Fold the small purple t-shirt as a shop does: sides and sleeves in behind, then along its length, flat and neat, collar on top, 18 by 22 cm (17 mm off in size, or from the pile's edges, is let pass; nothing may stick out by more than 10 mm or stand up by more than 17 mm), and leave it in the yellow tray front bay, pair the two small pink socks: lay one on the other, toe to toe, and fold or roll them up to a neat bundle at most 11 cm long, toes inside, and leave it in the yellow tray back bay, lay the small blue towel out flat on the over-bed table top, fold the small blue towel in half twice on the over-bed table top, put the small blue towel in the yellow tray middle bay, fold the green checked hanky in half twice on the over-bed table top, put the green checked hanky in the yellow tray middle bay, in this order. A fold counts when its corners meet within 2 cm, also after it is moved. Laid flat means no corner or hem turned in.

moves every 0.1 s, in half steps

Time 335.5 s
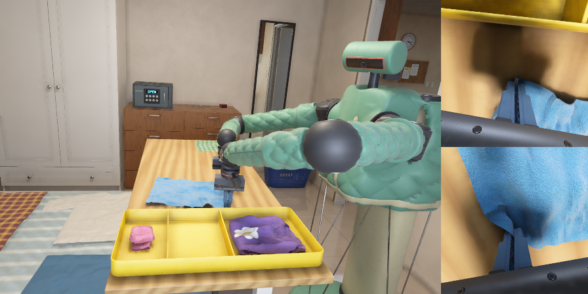C516 R509636567500600500400500496003e530591690 L512637512500600500400500497003e561539404

R498502500 L498502500
R498502500
R498502498 L500502500
R498502498 L500502500
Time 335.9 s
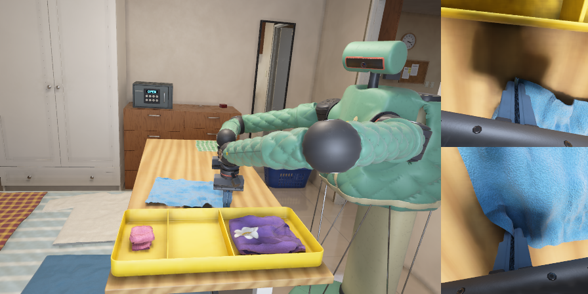C516 R509636567500600500400500496003e530591690 L512637512500600500400500497003e561539404

R498502500 L498502500
hold
R500502500
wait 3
R500496500 L502494500
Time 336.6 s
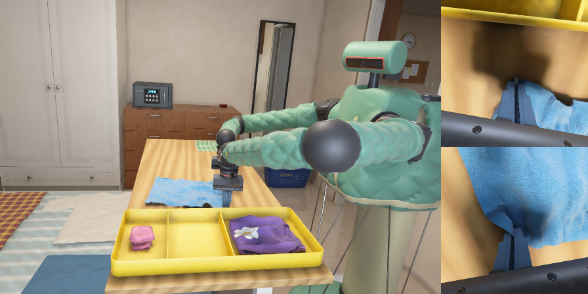C516 R508636567500600500400500496003e530591690 L511637512500600500400500497003e561539405

R500488500 L502488500
R500480500 L502480500
R502474500 L502474500
R502472498 L500470500e497488506
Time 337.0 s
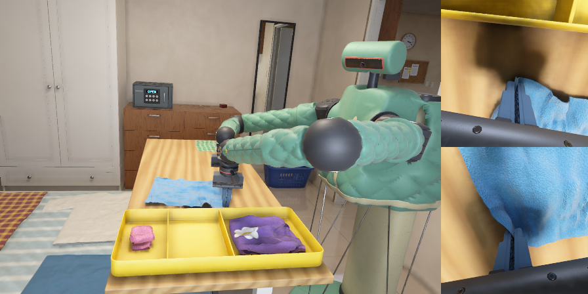C516 R508633567500600500400500496003e529589690 L511634512500600500400500497003e561537404

R498468498 L496468500e497484506
R492462501 L492462501
R490460501 L490460501
R484454500 L484454500502500498500
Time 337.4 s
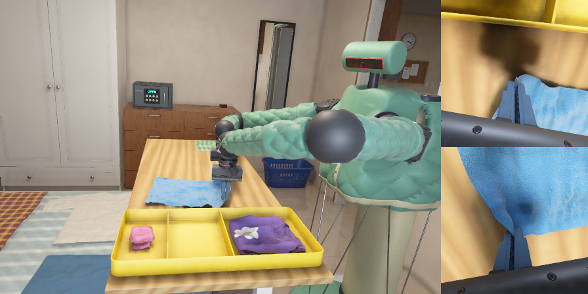C516 R506626567500600500400500496003e528586690 L509626513500600500400500497003e562533404

R478450499500500498500 L478452499500500496500
R474450499501500494500 L472452500499500494500
R468450500501500492500e484474484 L466450502501500494500e485484522
R460454501499500492500 L460452501501500492500
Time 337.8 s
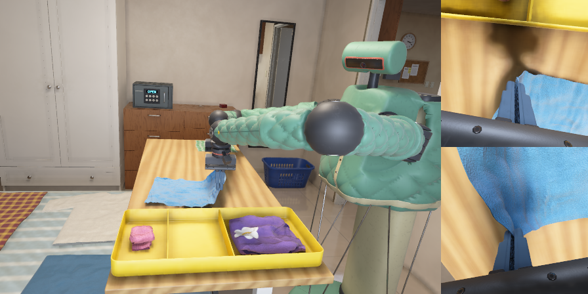C516 R500616567504600500400504496003e525581688 L503616513504600500400504497003e561529406

R452454502499502490500 L452452500499500490500
R448458501500500488500e481476476 L446458501499500488500
R444462501500500488500e479456478 L444464501500500486500
R440468502500500488500e479456476 L439470500500500486500
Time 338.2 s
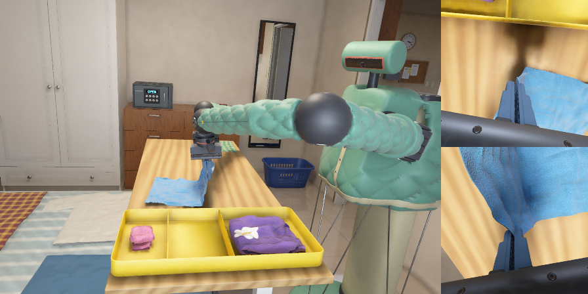C516 R488607567513599500401513497003e522573685 L491607513513599500401513497003e556526412

R437474500500500488500e478460472 L437474500500500486500
R437482500500500486500e478460469 L436480500500500486500
R434486502498502486500 L434488500498500486500
R434492500498502486500e476490455 L432494501498500486500
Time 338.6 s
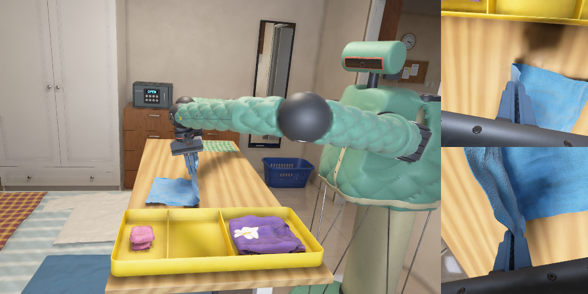C516 R473603568524597499403524497003e518565680 L476603513524597500403524497003e549527422

R434500500500500486500e473478449 L432500501500500486500
R436504500500500486500e476478451 L433506498500502486500
R436510500500502486500e475492445 L435512498500502486500
R442518501500502488500e475488443 L441516499500500488500
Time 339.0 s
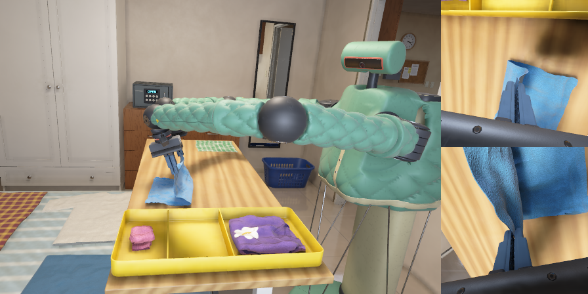C516 R458605568535594499406535498003e514560671 L461605513536593500407536498003e540532435

R448520501500500488500e474490439 L445520499499500488500
R454522500501500490500e478510440 L454524500499502490500
R458526499501500490500e478520436 L458528501501502490500
R464528499499500490500e478504438 L462528499501500490500
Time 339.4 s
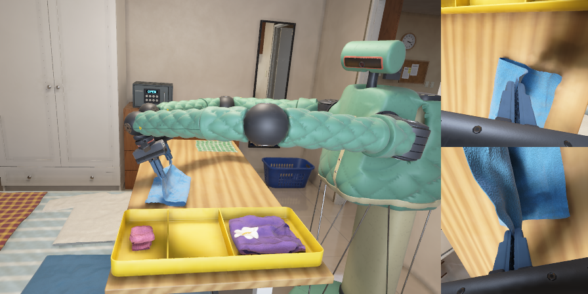C516 R447610569544590499410544498003e510559662 L449610514544590500410544498003e533538448

R468532498499502492500e481498442 L468532498499500492500
R471524498501502494500e483504442 L473528497499502494500
R480522501501500496500 L480524499499502494500
R486524500500500496500 L486524500500500496500
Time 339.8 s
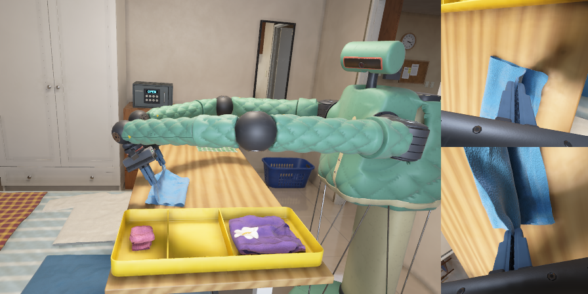C516 R440617569549587498413549499003e508558655 L442617513550587499413550499003e528546458

R490522499500500496500 L488518500500500498500
R492514497 L492514499500500498500
R496510499 L496512499500500498500
R498506498502500498500 L500508498
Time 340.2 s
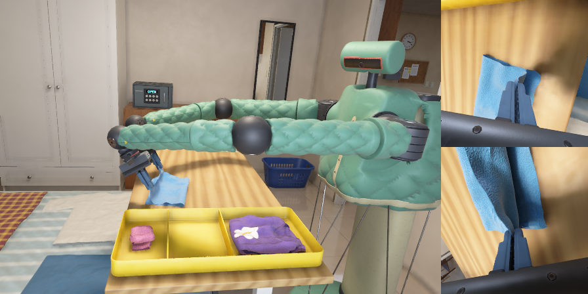C516 R438622569551586498414551498003e507561652 L439622514552586499414552499003e527550463

R500502500 L502502500
R502500498500500500500 L502500498
hold
hold
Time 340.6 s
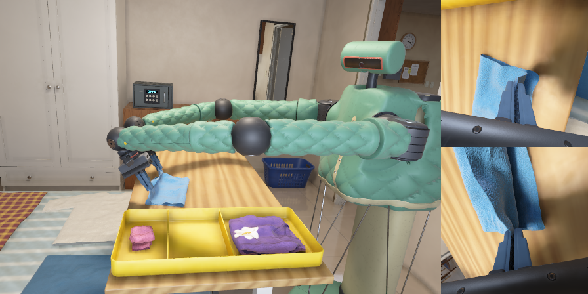C516 R437623569552586498414552499003e507561651 L439622514552586499414551499003e527550464

hold
hold
hold
R504496498
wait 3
R508492499 L508492499
R512486499 L512486499
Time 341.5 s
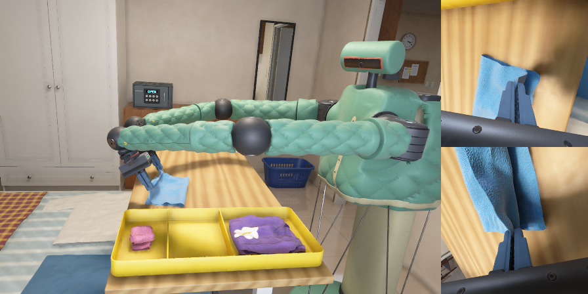C516 R438622568552586498414552499003e507561651 L440622514551586499414551499003e527550463

R518478500502500500500 L520478499
R526470499 L530472500502500500500e502494498
R538460497502498502500 L540462499502498502500
R544452498502498504500 L546454498
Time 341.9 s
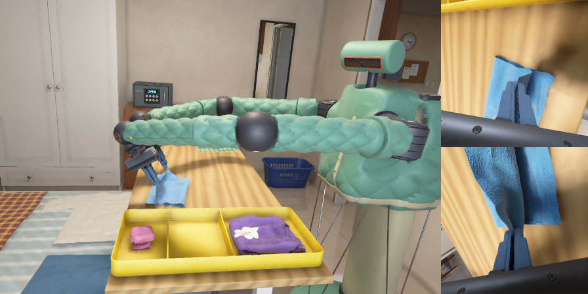C516 R444615568551586500414551499003e508558656 L446615514551586500414551498003e529545456

R546450500502498504500 L548452500500500504500
R548452500500500504500 L548452500501500506500e512482470
R548454500499500506500 L548456500501498506500e516476470
R548454500499500506500 L550454500501498506500
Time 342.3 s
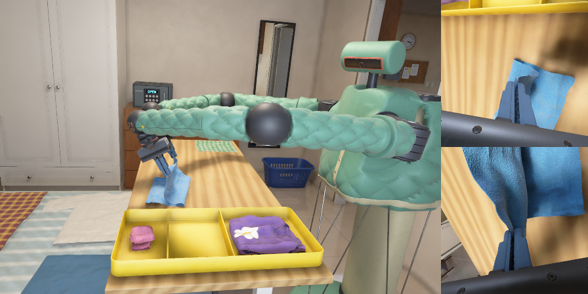C516 R454606569547588500412547498003e511554665 L456606514547588500412547498003e535537444

R550456500499500508500 L552456498501500508500
R554460497501500508500 L554460497501500508500
R556462499501500508500 L556462499501500508500e518484469
R556466499499498508500 L556466499499500508500e522480469
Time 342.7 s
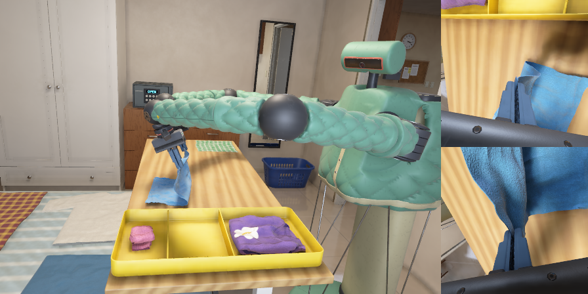C516 R466598569541591501409541498003e514550673 L468598514541591501409541498003e541530433

R559478501499498510500 L561476500499498510500e522486467
R563488500499500508500 L563486502501498508500e522494467
R566496500499500506500e511498521 L566496500501500506500e520498469
R564500498500500504500 L564502498501500506500
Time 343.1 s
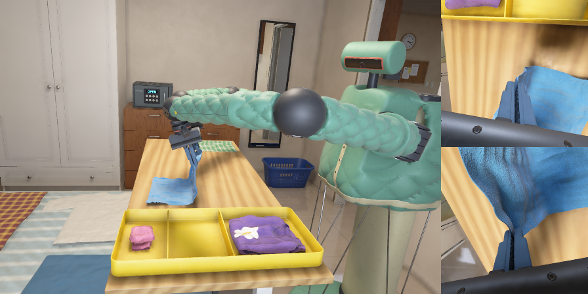C516 R479596569535594500406535497003e518548680 L481596515535594500406535497003e548525424

R552506499500500502500 L554508499
R542512499 L542512499
R526510501 L526512499
R516508500 L516508498
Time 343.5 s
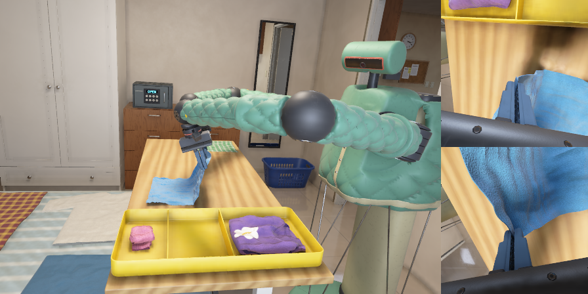C516 R486599569535594500406534497003e520548684 L489599514534594501406534497003e551526419

hold
hold
L504496500
hold
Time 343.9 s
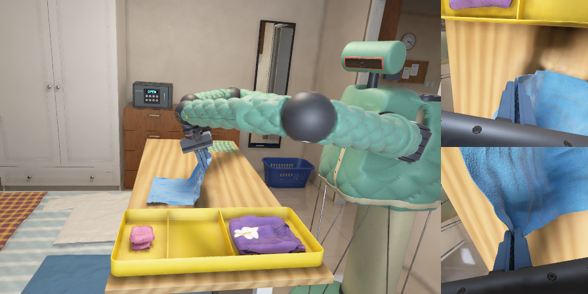C516 R487599569535594500406535497003e520549684 L490599515534594501406534497003e552527418

hold
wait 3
R504496498500500502500
R502496498 L502496500
R498496500500498500500 L498496500500498500500
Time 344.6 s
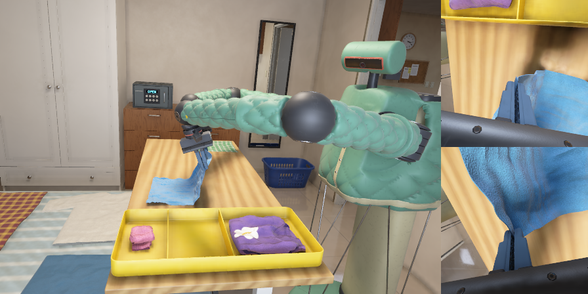C516 R487599569534594500406534497003e520549684 L489599515534594501406534497003e552527418

R490496501 L490496501500496498500
R482494502502496498500 L482494502502494498500
R472494503501492496500 L472494503501494496500e479508527
R460496503501494494500 L464500502501494494500
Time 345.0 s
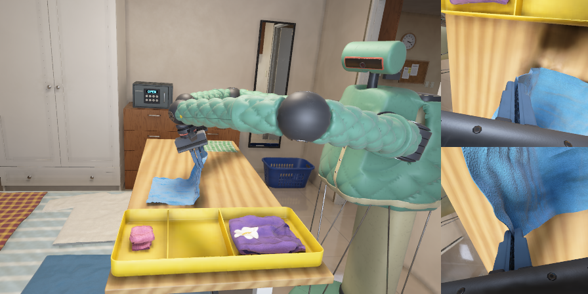C516 R481598570537593502407537493003e519549682 L484598515537593503407537494003e550527421

R452500504501496494500 L458506503501496492500
R454510502501498494500 L460516503501498492500
R458520501501500492500 L462524501501500492500
R462526501501500492500 L466528500501502494500e467530544
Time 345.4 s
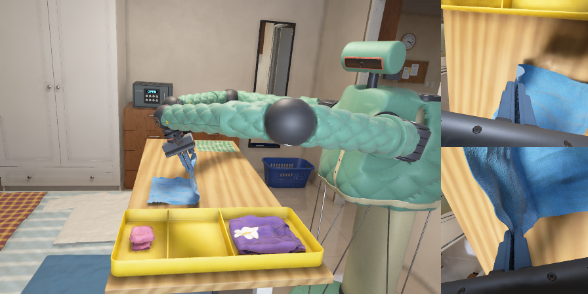C516 R471602571543590503410543493003e516551677 L475603516543590504410543493003e544531428

R464528499501500494500 L466528500501500494500
R464530499501500496500 L468530498500500496500
R466534498501500496500e480516456 L467534496500500496500
R467536496501500496500 L467534496500500496500
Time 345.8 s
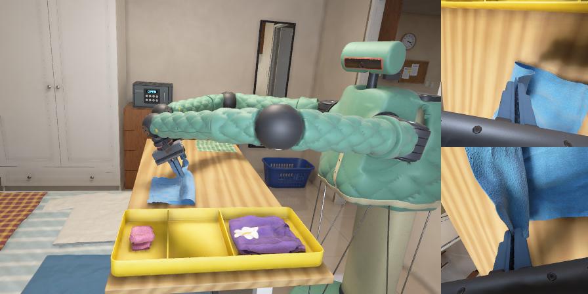C516 R463609571547588504412547493003e514554671 L467610516547588504412547493003e539536434

R465534496501500496500 L467536496501500494500
R465536496501500494500 L467534496501500494500
R465534496501500494500 L467534496500500496500e472540552
R467532494 L467532496500500496500e473536556
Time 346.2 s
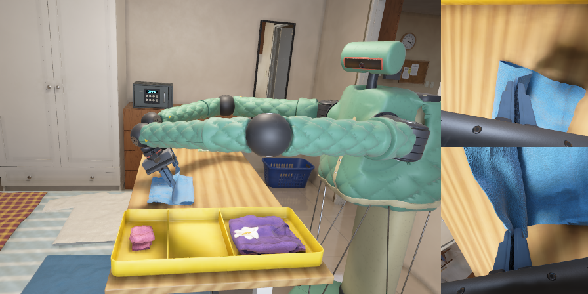C516 R454618570551586504414551494003e511558664 L459618516551586504414551493003e535543441

R467532494500500498500 L469530496e473538556
R467534496500500496500 L469532496502500498500e475544556
R465532494 L467530494
R463532495502500500500 L463530495500500498500
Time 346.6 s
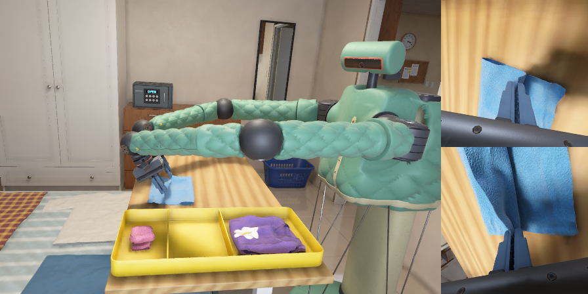C516 R446626569553585504415553494003e509562657 L451626515553585505415553493003e531549449

R463528495502500500500 L463528495
R467522496 L471520496
R475512495 L479512497
R485506496 L486506498
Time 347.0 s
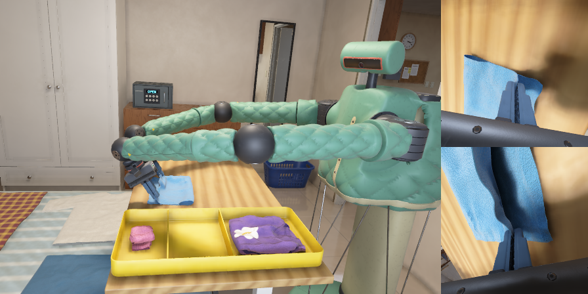C516 R439631569553585505416553494003e507564649 L444631514553584505416554493003e529554457

R494502497 L492502497
hold
hold
R502496500
hold
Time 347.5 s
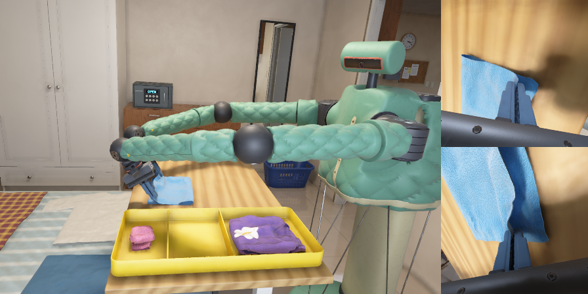C516 R438631569553585505415553494003e506565647 L443631514553585505416553493003e528555459

hold
hold
R500498498
R498498498500498500500 L500498500
R492502499500494500500 L496502499500496500500
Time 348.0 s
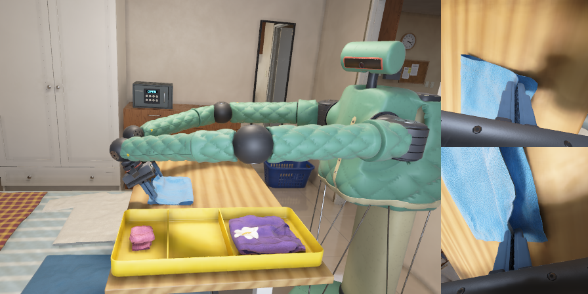C516 R437631569553585505416553493003e506565647 L443631514553585505416553493003e528555459

R484504498500494500500 L494504499500494500500
R479504497500494500500 L490506497500494502500
R483504496 L488506498500496502500
R488502498500498502500 L492502497
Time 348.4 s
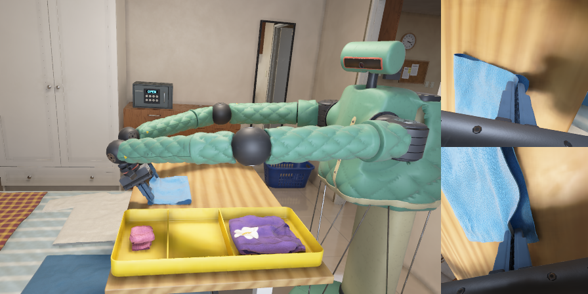C516 R433633568553585507416553490003e505566641 L440633514552585507416553490003e527557462

R494500497 L498500498500498500500
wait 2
R502496500
hold
R502496500500500500511 L502496500500500500511
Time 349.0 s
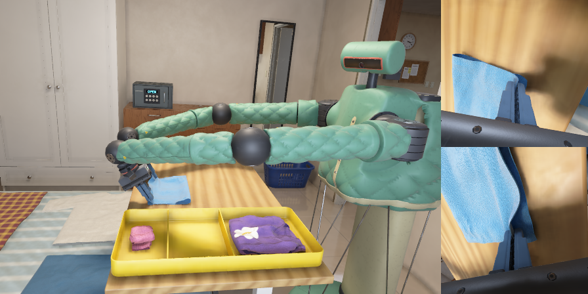C516 R432633568552585507416553490003e505566640 L439633514552585507416553489003e527557463

R500494498502498500500 L500494498
R496492497 L498494496502500500500e490516546
R491490495500500502500 L493492495502500502500
R488490498501500506500 L489488495501500506500
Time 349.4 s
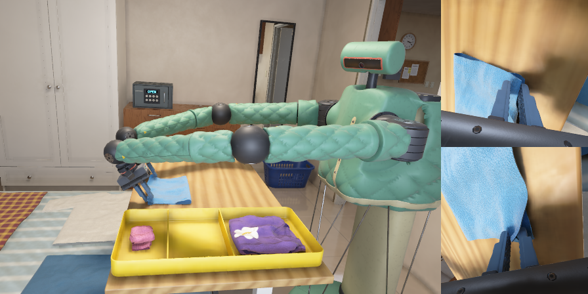C516 R430633568552585508416553489014e505565638 L438632514552585508416553490014e527556464

R481488496499500510500 L486488498499500508500
R479484495498500512500 L483486496498500512500
R477478495496500519500 L481480494497500521500
R477472495497500527500 L481474492495500527500
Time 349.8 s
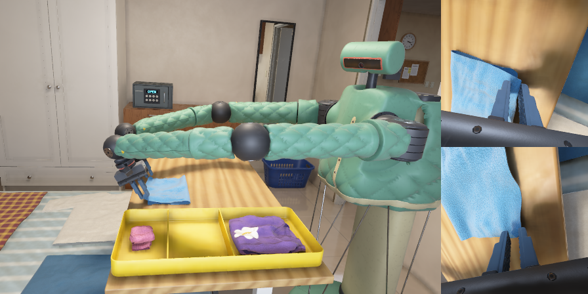C516 R425630567544590506411544488014e504562638 L434630513543590507411544489014e527553463

R483466496496500533500 L487466494494500531500
R492462497494500535500 L494462497494498535500e508468471
R502462500494500535500 L500460500495498537500e514462464
R510466501494500535500 L508466499495500537500e517466460
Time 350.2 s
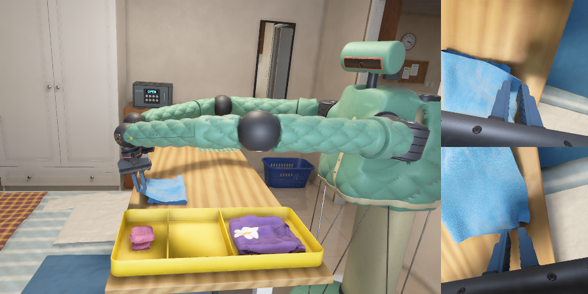C516 R423623567520598503403520487014e507556650 L431623513519598503403520487014e531542451

R516472500494500533500 L514474500496500533500e518472464
R520482499495500527500 L518480500497500527500
R514490500496500517500 L512488500498500516500
hold
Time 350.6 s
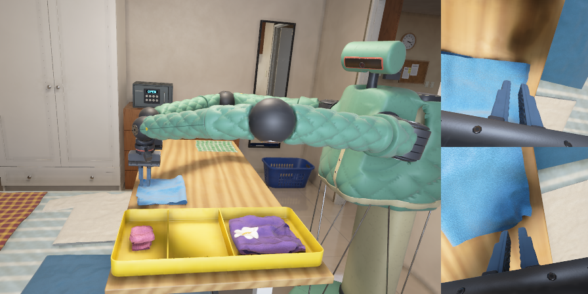C516 R426619567500600500401500487014e510553662 L434619513500600500401500487014e536534442

hold
hold
R497498494500500500514 L500500496502500500512
R491502491 L495504493
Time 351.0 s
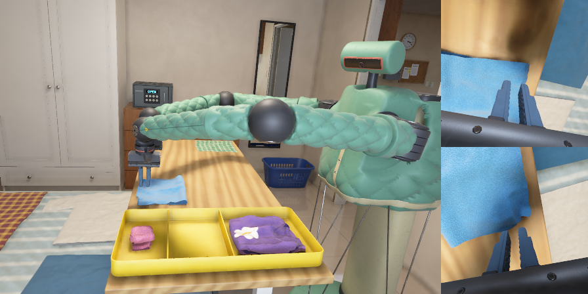C516 R425620567500600500401500487014e510553662 L433619513500600500401500487014e536534442

R480514482 L486518488
R471528477502498500500 L478532487
R473542481 L480542488
R482546486 L487542492e480544533
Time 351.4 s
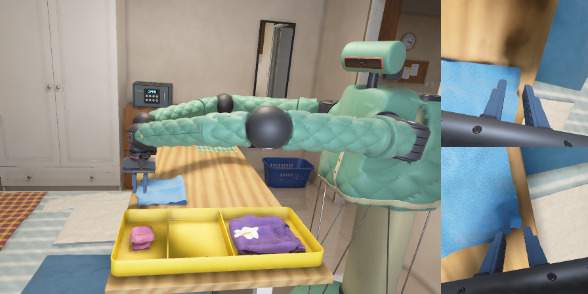C516 R419626563500600500401500486028e508556654 L429626511500600501401500487026e534540444

R491534493 L497532494e485534526
R499518494 L502516498
hold
hold
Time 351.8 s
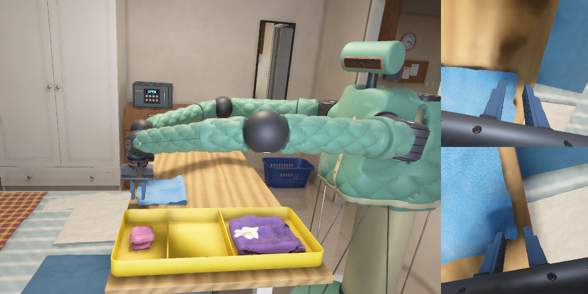C516 R418631562500600500401500486028e507559652 L428631510500600500401500487026e534542445

L502498498500498500500
hold
hold
R504506500 L500504496
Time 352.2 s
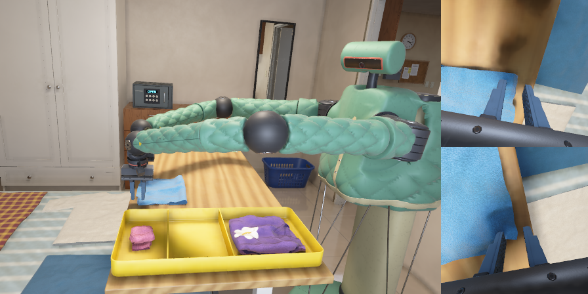C516 R418632562500600500401500486028e507559652 L428632510500600500401500486026e534542445

R504514500 L498512496
R504516500 L498516496
R502512500 L500514498
R502508500 L504510500
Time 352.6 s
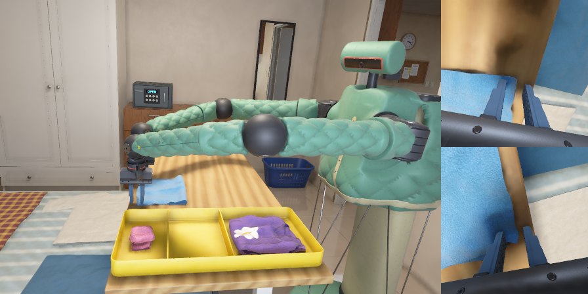C516 R418635562500600500401500486028e507561652 L427635509500600500401500486026e533545445

R504504498 L504506500
R504502498 L504504498
hold
R502500500 L502500500
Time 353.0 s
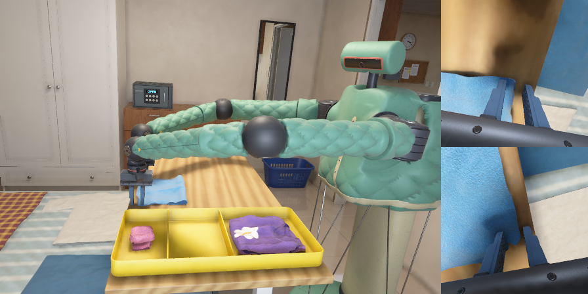C516 R418636562500600500401500486028e507561652 L427637509500600500401500486026e533546445

hold
hold
hold
R504502500498500500497 L504498500500500500497
R506502499
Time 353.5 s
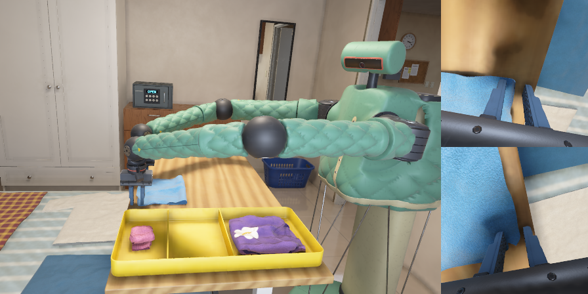C516 R418636562500600500401500486025e507562652 L427637509500600500401500486026e533546446

R506500499500500500497 L506498499
R508502501 L508498499500500502497
R508502501500500500497 L508498499
R510500501 L508498499500500500497
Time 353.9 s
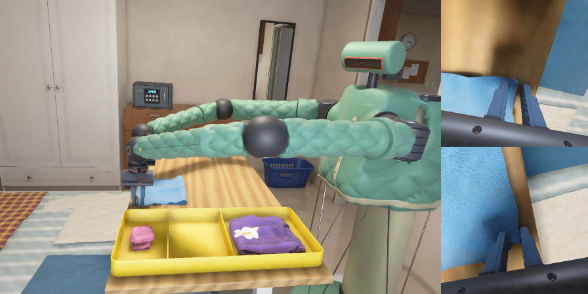C516 R419636562500600500401500486019e507561653 L428637510500600500401500486020e533546445

R510502499500500500497 L508498499
R510502499 L508498499500500500497
R508500499500500500497 L508498499
R508502499 L506498499500500500497
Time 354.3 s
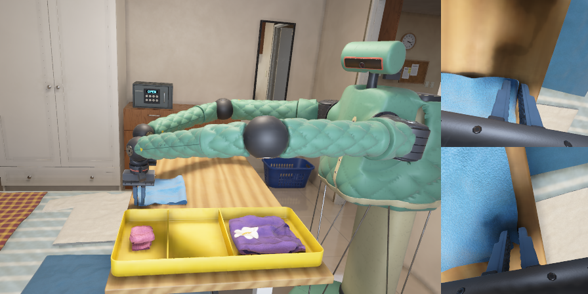C516 R420636562500600500401500486014e508561654 L430637510500600500401500486013e534546444

R506502499500500502497
L504498500500500500497
R502502500500500500497
L502498498500500500497
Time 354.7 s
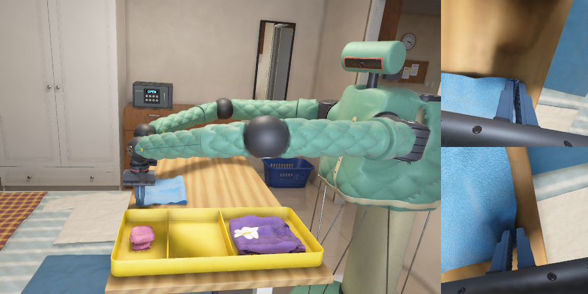C516 R421636562500600500401500486008e508561654 L430637510500600500401500486006e534546444

R502502498500500500497
L502498500
hold
hold
